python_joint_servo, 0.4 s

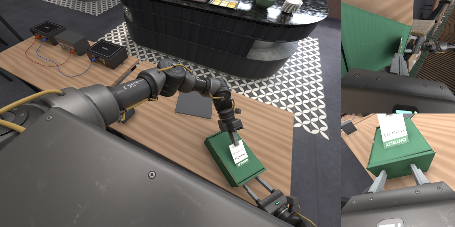R joints 36 66 -121 109 39 6 -138, 322 -286 61, 56 69 -47, 77 -64 -1, 66. L joints 71 -6 -107 55 -42 42 -58, 439 -154 139, -51 -63 -58, -36 -45 82, 0. Torso joints 867. Base. Head 26 58. Camera 112 29 748, 48 23 -85, 44 -90 0
right.servo_j([0.623, 1.157, -2.110, 1.897, 0.686, 0.102, -2.409])
right.gripper.move(0.066)
left.servo_j([1.240, -0.105, -1.868, 0.956, -0.725, 0.739, -1.017])
left.gripper.move(0.000)
torso.move(0.867)
base.move(0.000, 0.000, 0.000)
head.move(0.453, 1.014)

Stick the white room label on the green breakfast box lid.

right.servo_j([0.623, 1.155, -2.110, 1.898, 0.687, 0.101, -2.410])
left.servo_j([1.210, -0.144, -1.947, 0.844, -0.700, 0.769, -1.063])
left.gripper.move(0.013)
